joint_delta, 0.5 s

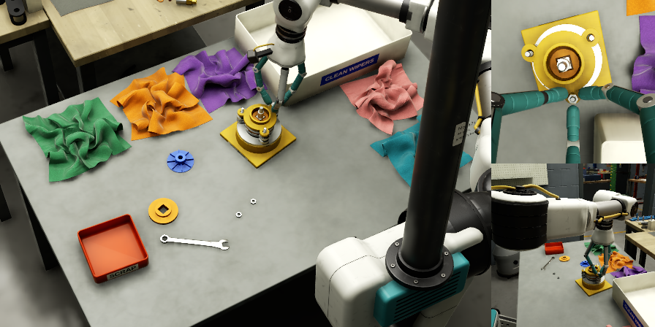R joints 96 38 -91 76 -89 82 -115, 655 -148 89, -3 9 -100, 88 -46 -7, 15, tips 0 -14 199, 12 7 199, -12 7 199. Torso joints 196. Base. Camera -283 482 1468, 49 -30 -82, -45 -89 6

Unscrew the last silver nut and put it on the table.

R499500500500499499499491t500504500i496498500m504498500 B500500500
